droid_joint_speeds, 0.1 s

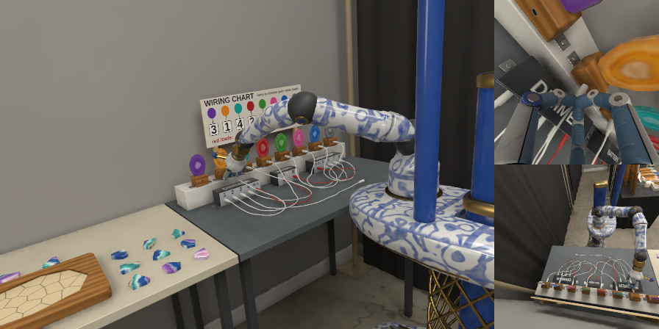R joints -58 65 -53 77 44 19 72, 726 261 928, 71 -6 -71, 27 -90 35, 0, tips 0 -8 134, 5 3 131, -7 7 134. Torso joints 543. Base. Camera -491 943 1347, 81 -52 -26, -56 -82 -11

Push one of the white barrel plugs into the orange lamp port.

[0.08, 0.00, 0.06, -0.05, 0.02, -0.05, -0.04, 0.88, 0.000, 0.000, 0.000, 0.000, 0.000, 0.000, 0.000, 0.000, 0.000, 0.000, 0.000, 0.000, 0.00]
